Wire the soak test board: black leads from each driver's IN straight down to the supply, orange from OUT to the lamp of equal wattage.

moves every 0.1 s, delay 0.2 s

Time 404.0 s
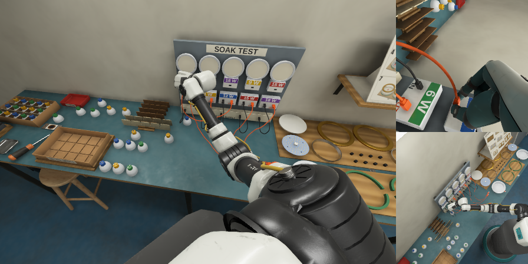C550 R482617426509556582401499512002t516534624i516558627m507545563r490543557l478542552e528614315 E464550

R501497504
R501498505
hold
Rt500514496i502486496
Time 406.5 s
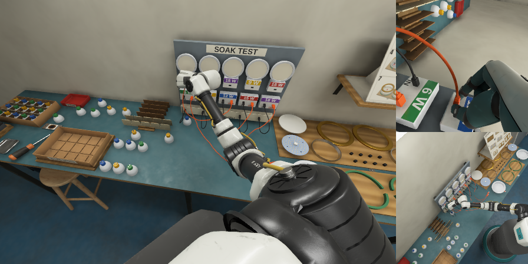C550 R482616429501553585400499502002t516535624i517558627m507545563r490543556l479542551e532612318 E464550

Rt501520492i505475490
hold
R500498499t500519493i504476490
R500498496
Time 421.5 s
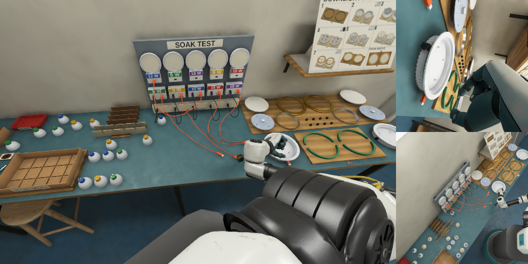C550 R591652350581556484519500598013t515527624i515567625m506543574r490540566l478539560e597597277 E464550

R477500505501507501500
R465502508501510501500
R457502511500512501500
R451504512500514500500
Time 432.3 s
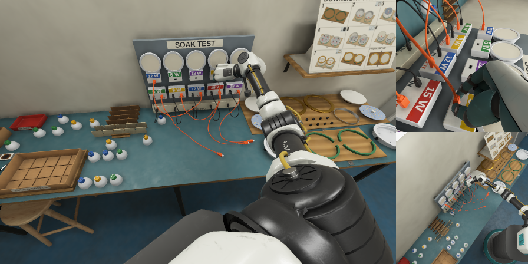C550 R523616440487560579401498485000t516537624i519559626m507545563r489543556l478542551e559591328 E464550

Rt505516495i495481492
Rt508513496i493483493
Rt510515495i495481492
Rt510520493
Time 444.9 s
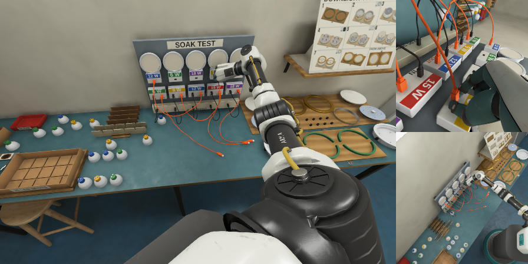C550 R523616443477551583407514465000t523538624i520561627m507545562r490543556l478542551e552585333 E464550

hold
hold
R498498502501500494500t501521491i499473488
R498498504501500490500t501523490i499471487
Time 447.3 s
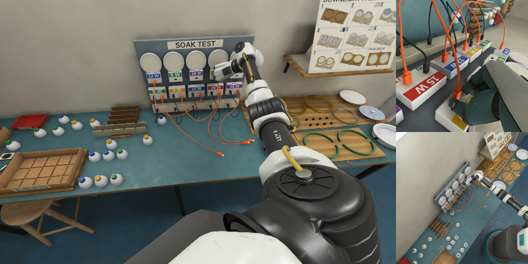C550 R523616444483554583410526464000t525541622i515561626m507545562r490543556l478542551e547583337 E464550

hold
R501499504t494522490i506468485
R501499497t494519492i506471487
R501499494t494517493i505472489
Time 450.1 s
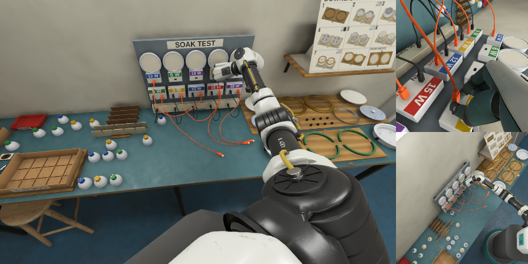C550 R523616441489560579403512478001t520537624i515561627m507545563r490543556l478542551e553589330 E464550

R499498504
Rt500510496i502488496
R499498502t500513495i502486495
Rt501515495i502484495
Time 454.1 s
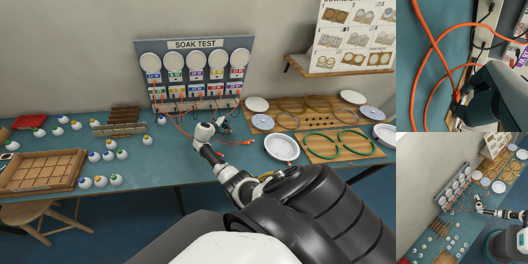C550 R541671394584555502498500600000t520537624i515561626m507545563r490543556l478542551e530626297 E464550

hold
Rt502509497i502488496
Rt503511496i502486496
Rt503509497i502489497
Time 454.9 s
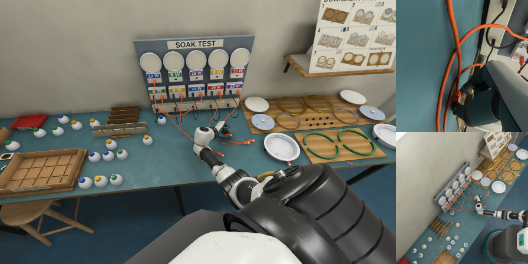C550 R541676393583556500500499600000t518538624i515562627m507545563r490543556l478542551e529626298 E464550

Rt500489501i500506499m500500502r500499502l500499501
Rt499488501i500504499m500499507r500498506l501498505
Rt499489501i500501500r500499504l500499504
R500498499t499492501i500498500m500500503l500499503
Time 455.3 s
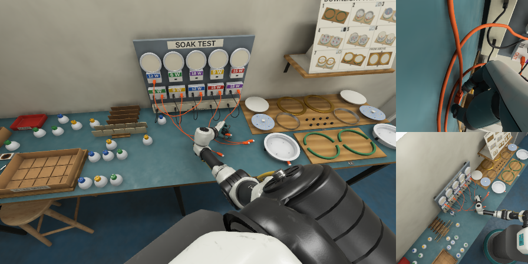C550 R541676393583556500500500600008t516533624i515567626m507545564r490542557l478541551e529626297 E464550

Rt500497500m499500502r500500502l500500502
R500496499t500503500m499500502
R500494499t500505500r500500502l501500502
R500490499t500504500m500500502r500500502
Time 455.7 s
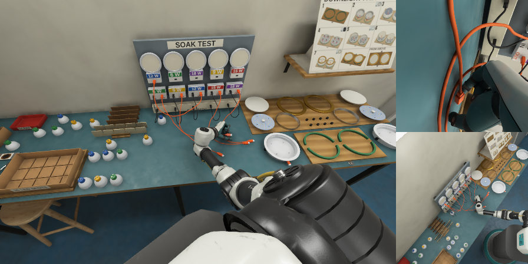C550 R541676393583556500500500600019t515522625i515568626m507544570r490541561l478540556e529626297 E464550

R499484499m500500502r500500502l500500502
R499478499m500500502r500500502l500500502
R500474499m500500502
R500475499r500499501
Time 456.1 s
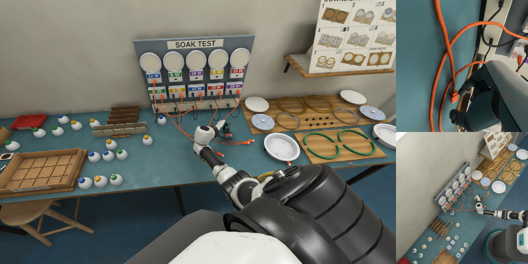C550 R541673393583556500500500600014t515526625i515567626m506543572r490541564l478540558e530627296 E464550

R500481499
R500488499
R500493499
hold
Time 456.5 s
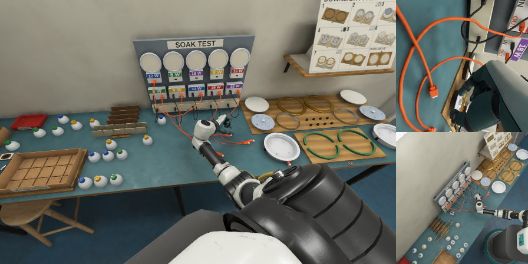C550 R541664393583556500500500600013t515527625i515567626m506543574r490540566l478539560e532627296 E464550

hold
hold
hold
hold
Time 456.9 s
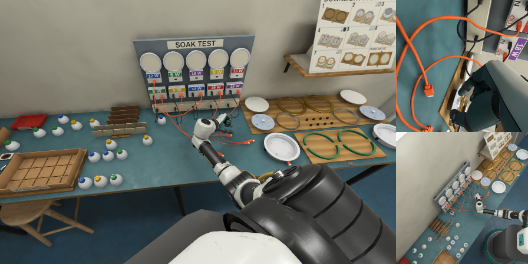C550 R541663393583556500500500600013t515527625i515567626m506543574r490540566l478539560e533627296 E464550

R499499500
hold
R499498500
hold
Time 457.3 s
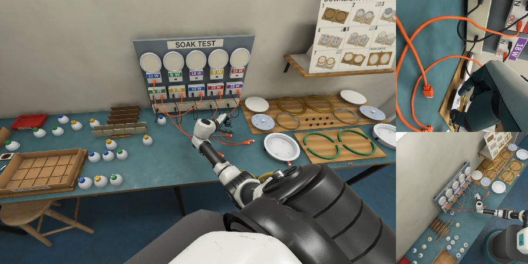C550 R541663393583556500500500600013t515527625i515567626m506543574r490540566l478539560e532627296 E464550

hold
R495496498500501500500
R492495498500502500500
R491496499500502500500
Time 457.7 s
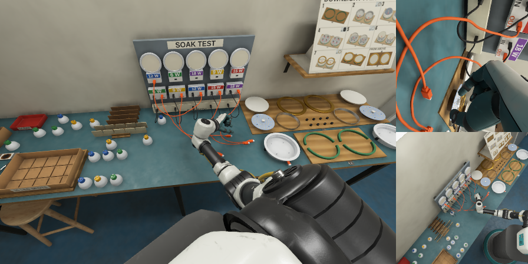C550 R541663393583556500500500600013t515527625i515567626m506543574r490540566l478539560e532627296 E464550

R493498499
R496499498500501500500
hold
R500498499
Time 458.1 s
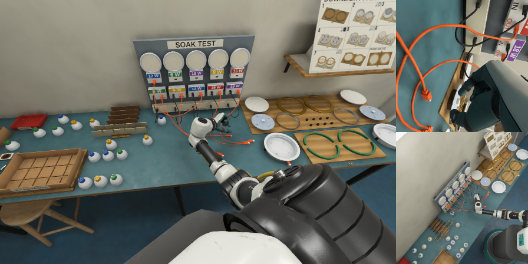C550 R538662393583556498502500600013t515527625i515567626m506543574r490540566l478539560e529626297 E464550

hold
R500500499t500501500i500497500
R499509498t501506498i501493498m500501499l501500499
R499519498500499500500t500501500i500498500m500501500l501500500
R499526498t500501500
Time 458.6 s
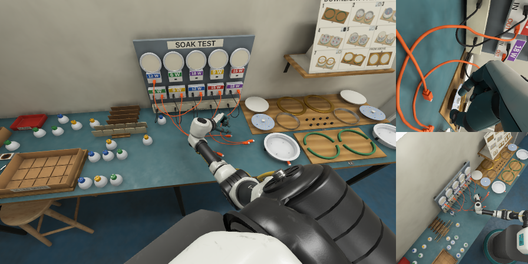C550 R538662393583556497503500600013t515527625i515567626m506543574r490540566l478539560e529626297 E464550

R499527498m500500501
R499522498
R499515498
R500507498
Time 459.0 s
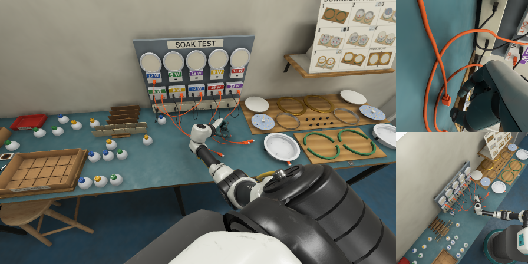C550 R538673392583556498502500600010t515529624i515565626m506544574r490540566l479539559e527626297 E464550

R500501499
hold
Ri500500499
Rt501505500i501493499
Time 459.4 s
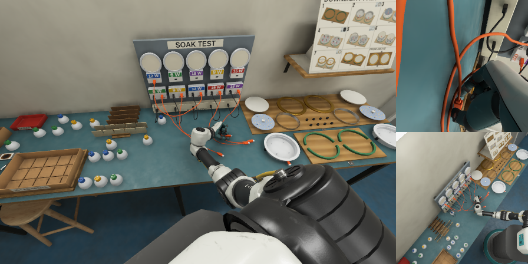C550 R538677392583556498502500600010t515529624i515565626m506544574r490540566l479539559e525626298 E464550

Ri501494500
Rt501505500
Rt500504500i501493500
Rt500504500i501492499
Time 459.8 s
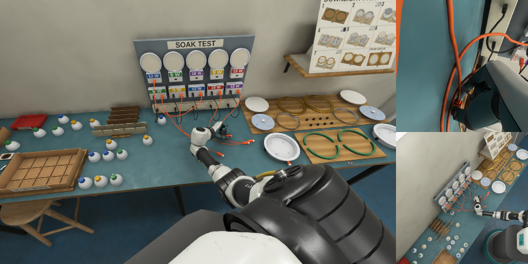C550 R538677393583556498502500600005t515532624i515562626m506544574r490540566l479539559e525626298 E464550

Rt500504500i501491499
Rt500504500i501491499
Rt500502499i501494498
Rt501507497i502489496m500500498r500500499l500500499
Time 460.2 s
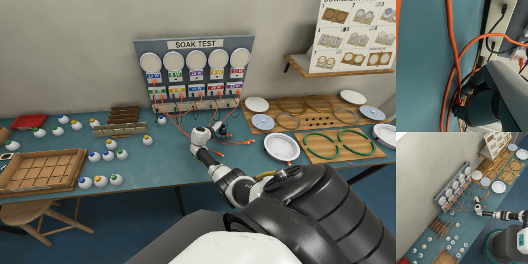C550 R538677393583556499502499600000t515536625i515559627m506544574r490540566l479539559e525626298 E464550

Rt502513495i503486494m500500497r500500497l500500497
R500498498t502516494i502487494m500500497
R500488498499499499500t502516495m500500497r500500497l501500497
R499476500498498498500t502514495m500500497r500500497
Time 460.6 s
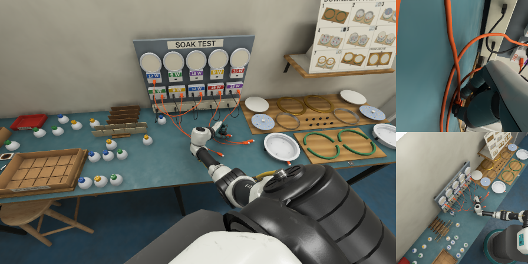C550 R538676393583556499502499600000t515536624i516556627m506544572r490540564l479540558e525626298 E464550

R498468503495495494500t502509498i502490497m500500497l501501498
R497467504492492491500t501505499i501493498m500500497r500500497l500500498
R497470505490490489500m500500497r500501497l500500498
R497473505489490488500m500500497r500501498l500501498
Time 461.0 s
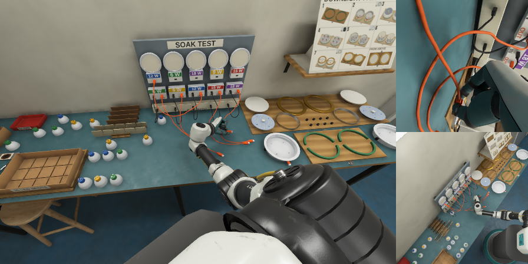C550 R537667393586551500497505600000t515537624i516557626m506544568r490540561l479540555e527626297 E464550

R497475505489489488500
R497476505489489489500
R497478505489489489500
R497478505489489488500
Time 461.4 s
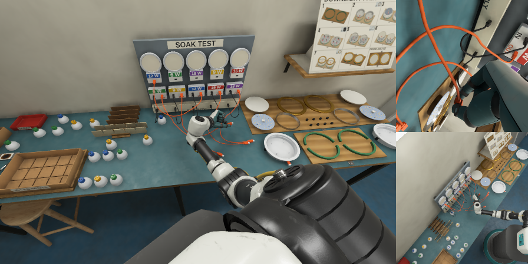C550 R536656396593536507484522596000t515536624i516557626m506544565r490541558l479541553e527626298 E464550

R496479505489489488500
R496479505489488489500
R496479506489488489500
R496480506489489488500
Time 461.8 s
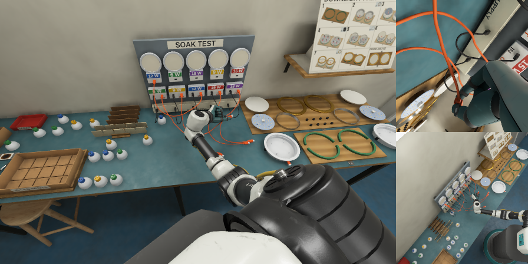C550 R535647399596522518474541587000t515536624i516557626m506544565r490541558l479541553e527625299 E464550

R496481507489489489500
R496481507489489489500
R496481508489489489500
R495481509489488488500
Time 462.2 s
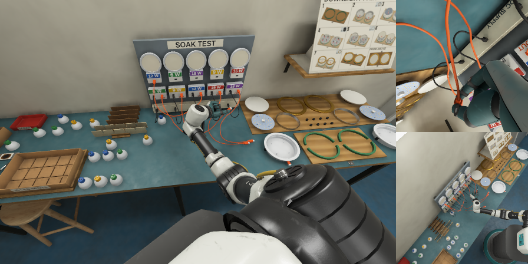C550 R534639403594511531469559574000t515536624i516557626m506544565r490541558l479541553e527624301 E464550

R495482509490488489500
R495483509490489489500
R495483510489489489500
R495483511489488489500
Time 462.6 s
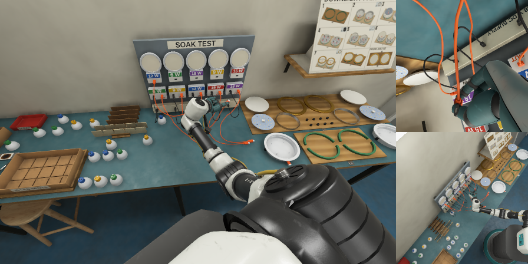C550 R531632408589502546469575558000t515536624i516557626m506544565r490541558l479541553e526623303 E464550

R495484512489488489500
R495485513489488489500
R495486514489488489500
R494487515490488489500
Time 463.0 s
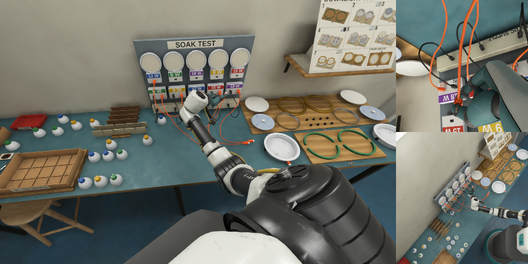C550 R529625414579497561474588540000t515536624i516557626m506544565r490541558l479541553e524620307 E464550

R494489515490488489500t501507498i501493498r500501500
R494489517489487489500
R494491518489487489500
R495492519490488490500i501492497
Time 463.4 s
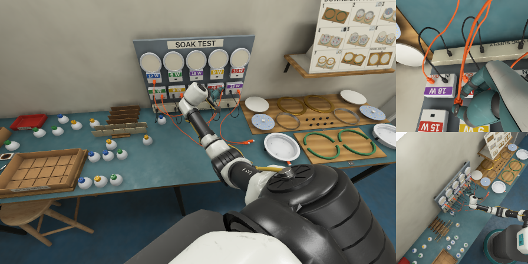C550 R526621421567495575484596521000t515536624i516557626m506544565r490541558l479541553e522617311 E464550

R495494520491489491500i501493498
R496494520493490492500t501508497i501492497
R497496517494492495500t501507498i501493498r499501499
R499497514496495497500t501506498
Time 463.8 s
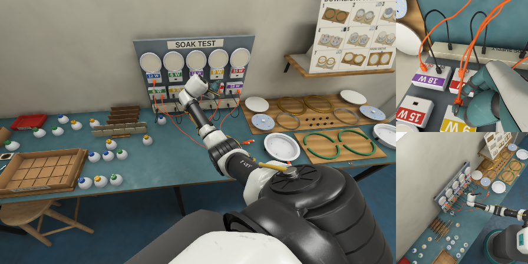C550 R523619431552498585496600505000t515536624i516557626m506544565r490542558l479541553e519611317 E464550

R499497507
R499498501
R499498498500499500500
R500498498
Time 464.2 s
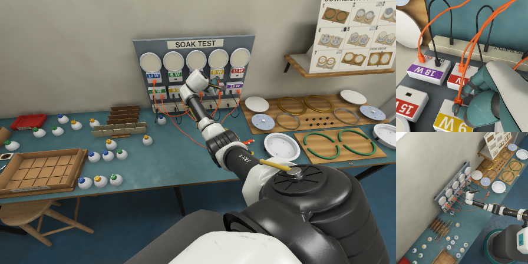C550 R523618436547500588500600500000t515537624i516557626m506544565r490542558l479541552e518606322 E464550

Rm500500501r500500501
hold
hold
hold
R500497498
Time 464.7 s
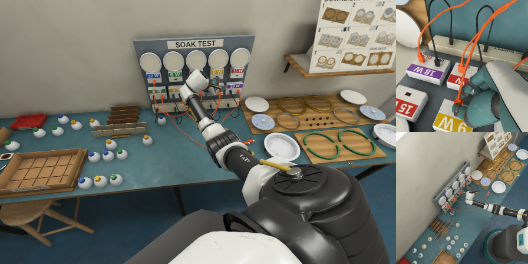C550 R523619436546500589500600500000t515536624i516557626m506544566r490542558l479541553e518606322 E464550

hold
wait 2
R500497500500497503500t501507498i501491497m500500499
R500497502500495506500r500500499
R500497503500496505500
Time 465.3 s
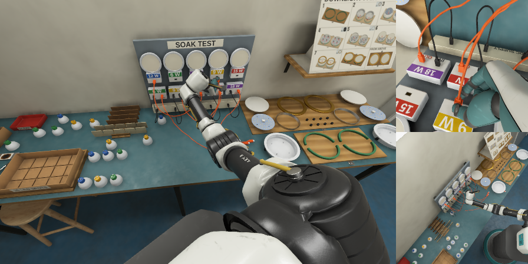C550 R523618436546500589500600500000t515536624i516557626m506544566r490542558l479541553e518606322 E464550

R500498503m500501499
R499498504
R498498504
Rt501508498l500500499
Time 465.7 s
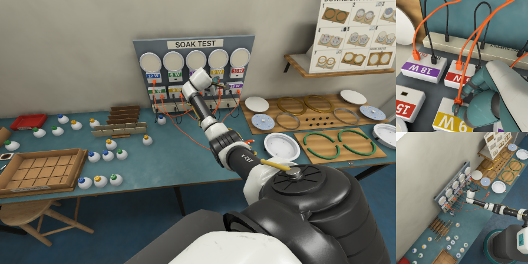C550 R523618438542503591494600499000t515536624i516557626m506544565r490542558l479541552e520606322 E464550

R499497502t500510497i502489496m500500499r500501499
Rt500512496i502488495r500501498l500501499
Rt500514495i502486495
R500497499t501515495i503485495m500500499
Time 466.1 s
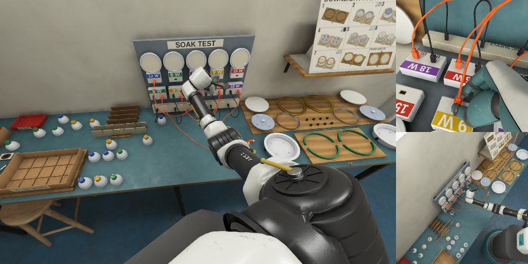C550 R522618440542503591494600499000t516536624i516556626m507545564r490542557l478541552e519605323 E464550

Rt501516494i503483494
hold
Ri502483493
hold
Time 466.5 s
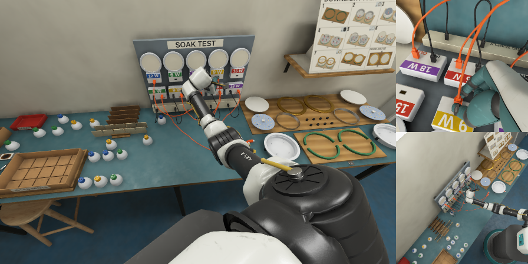C550 R522618440542503591494600499000t516537624i517556626m507545563r490543556l478542551e519605323 E464550

hold
hold
hold
R500498497
R500498496500500500500
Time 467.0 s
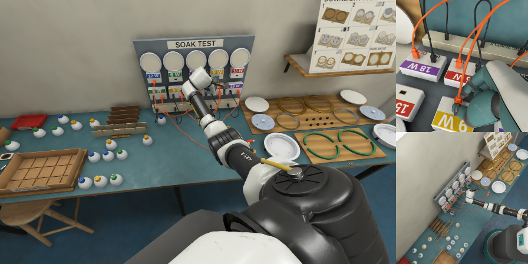C550 R523618440542503591494600499000t516537624i516556626m507545563r490543556l478542551e519605323 E464550

R500497496496501500500t501513496i503486495
R500496498493502499500t500508498i501491497
R499497502494502499500t500507498i501492498
R498498504
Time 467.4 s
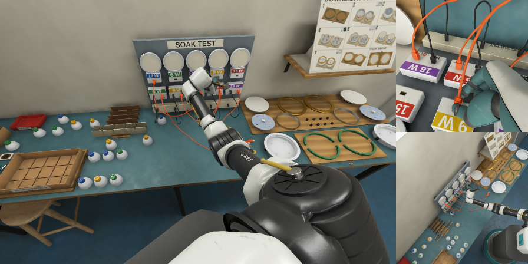C550 R523618439542505591494600497000t516537624i516556626m507545563r490543556l478542551e519605323 E464550

R499498503t500509497i501491497
Rt500510497i502489496
Rt500508498i502490497
Rt499509497i502489496
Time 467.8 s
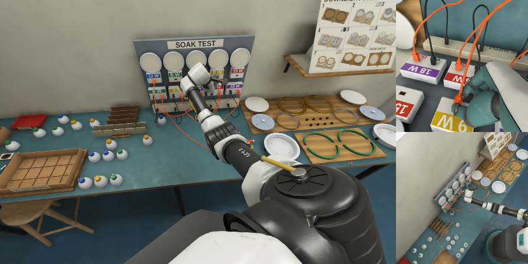C550 R522618440544510589495600492000t516537624i516557626m507545563r490543556l478542551e516601326 E464550

Rt499511496i502487495
Rt499513495i502485494
Rt500514495i503484494
Rt500516494i503483493
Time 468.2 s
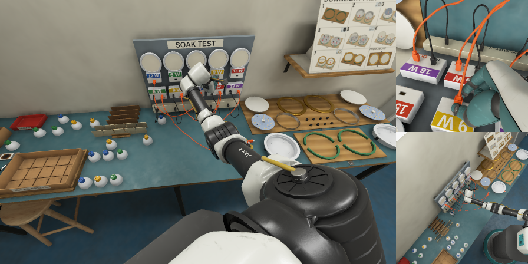C550 R522618440544510589495600492000t516537624i516557626m507545563r490543556l478542551e516601326 E464550

hold
Rt500515495
hold
hold
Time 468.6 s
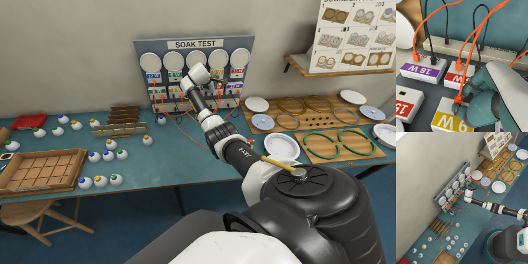C550 R522618440544510589495600492000t516537624i516556626m507545563r490543556l478542551e516601326 E464550

hold
hold
R500497500501500497500t500519493i504480492
R500496501501500495500t501523490i505476489
R499496502501500496500t501524490i505475488
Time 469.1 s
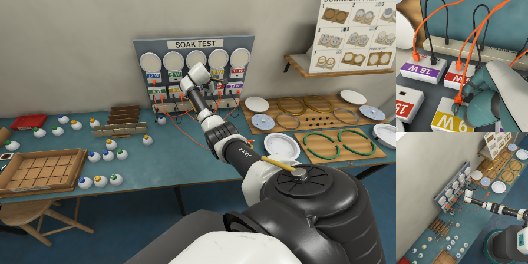C550 R522618440544510589495600492000t516537624i516556626m507545563r490543556l478542551e516601326 E464550

R500496504i505474488
R500496506
R500496507
R500496507
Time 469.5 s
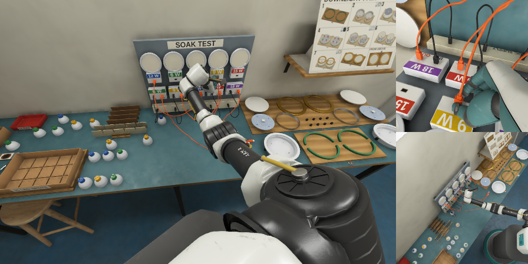C550 R522618441545507589499600492000t516538624i516556626m507545563r490543556l478542551e515600327 E464550

hold
hold
R502495505500499503500t501527487i506469484
R503495503500499506500t501528486i506468483
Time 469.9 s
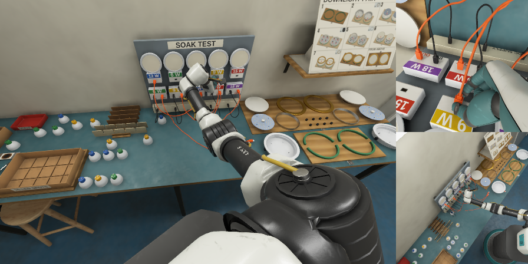C550 R522618442545507589499600492000t517538623i516557626m507545563r490543556l478542551e514599328 E464550

R502495507
R501495510
R500495510t502528487
hold
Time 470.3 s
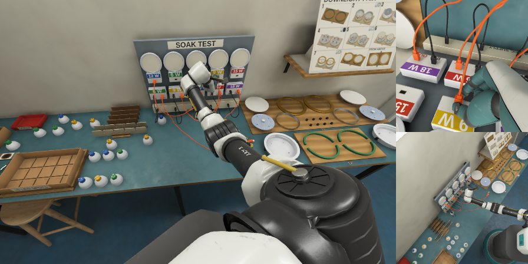C550 R523618442544511589494599491000t516539623i516557626m507545563r490543556l478542551e516599328 E464550

hold
hold
hold
hold
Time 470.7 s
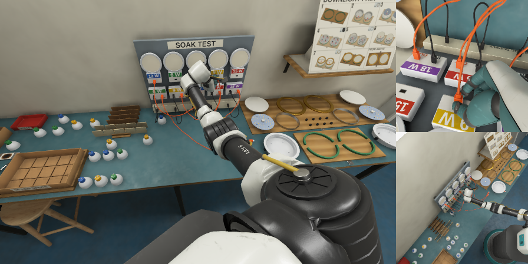C550 R523618443544511589494599491000t517540623i516557626m507545563r490543556l478542551e515598329 E464550

R500495505
R499495504
R499495507
R499495510
R499495510
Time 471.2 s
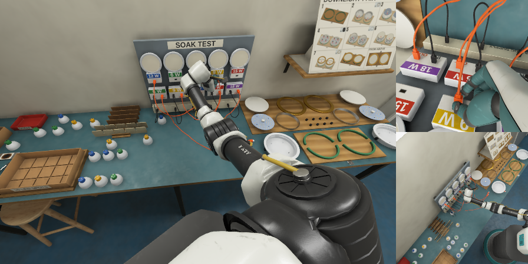C550 R522618442544511589494599491000t517540623i516557626m507545563r490543556l478542551e515598328 E464550

hold
R500495507
hold
Rt501521491i504474488
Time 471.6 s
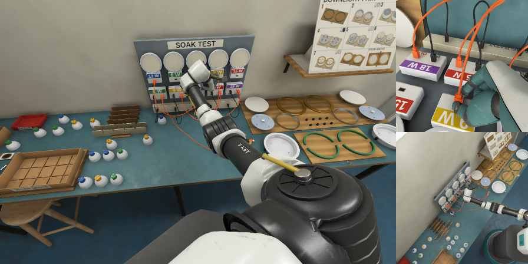C550 R522618444544511589494599491000t517540623i516557626m507545563r490543556l478542551e514597330 E464550

R500496505t500507498i501491497
R500497502501500500500t500499500i500501500
R500498501t500497500i500503500
R500498499500500500500t500495500i500504499
R500498498t498489501i498508499m500498503r500498503l501498502
